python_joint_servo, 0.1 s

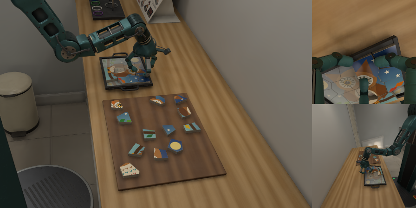R joints 18 19 90 15 -76 155, 517 -116 25, -8 -1 -100, -99 -13 8, 46, tips 0 -31 138, 26 15 138, -28 16 138. Torso joints 746. Base. Camera -249 -1008 809, 54 56 -63, 76 -65 7
arm.servo_j([0.309, 0.336, 1.563, 0.258, -1.334, 2.712])
arm.gripper.move(0.046)
arm.move_thumb(0.000, -0.031, 0.138)
arm.move_index(0.026, 0.015, 0.138)
arm.move_middle(-0.028, 0.016, 0.138)
torso.move(0.746)
base.move(0.000, 0.000, 0.000)

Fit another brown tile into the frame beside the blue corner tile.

arm.servo_j([0.309, 0.336, 1.560, 0.259, -1.331, 2.711])
arm.gripper.move(0.050)
arm.move_thumb(0.000, -0.033, 0.140)
arm.move_index(0.029, 0.016, 0.138)
arm.move_middle(-0.029, 0.017, 0.138)
